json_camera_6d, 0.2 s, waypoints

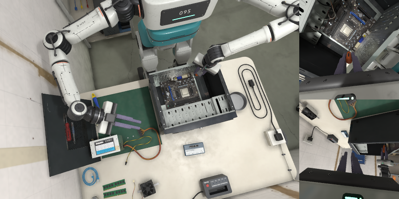R -56 113 777, 84 27 47, 19 -96 22, 16. L 284 -155 1009, -1 16 99, -85 -52 8, 20. Base. Camera 1802, -1 -22 -97
{"right": {"position": [-0.056, 0.113, 0.777], "rotation": [-0.510, 0.095, 0.855, 0.186, -0.958, 0.218], "gripper": 0.016}, "left": {"position": [0.284, -0.155, 1.009], "rotation": [-0.525, 0.839, -0.141, -0.851, -0.519, 0.076], "gripper": 0.020}, "base": [0.000, 0.000, 0.000]}

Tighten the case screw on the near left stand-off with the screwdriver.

{"right": {"position": [-0.055, 0.113, 0.777], "rotation": [-0.510, 0.095, 0.855, 0.186, -0.958, 0.218], "gripper": 0.016}, "left": {"position": [0.284, -0.155, 1.011], "rotation": [-0.540, 0.830, -0.141, -0.842, -0.534, 0.081], "gripper": 0.000}, "base": [0.000, 0.000, 0.000]}
